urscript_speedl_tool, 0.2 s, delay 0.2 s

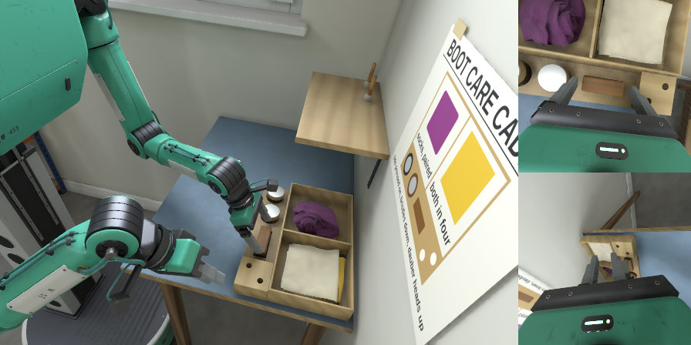R -51 527 293, 62 78 9, -75 56 35, 24. L 56 668 507, 48 87 -11, -23 0 -97, 99. Base. Camera 731, 5 66 75, 100 -7 0

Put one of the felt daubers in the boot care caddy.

speedl(in_tool([0.000, 0.000, 0.000, 0.00, 0.00, 0.00]), a=5) # right
rq_move(200) # right
speedl(in_tool([0.021, -0.004, -0.046, 0.00, 0.00, 0.00]), a=5) # left
rq_move(26) # left
set_base([0.000, 0.000, 0.00])
